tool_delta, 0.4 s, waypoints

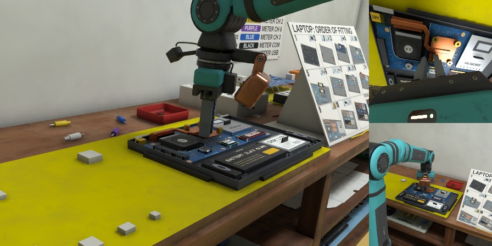R 65 232 815, 0 100 0, 25 0 97, 18. Camera 1086, 3 27 96, 100 -10 0

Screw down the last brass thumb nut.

R500501499500500409500
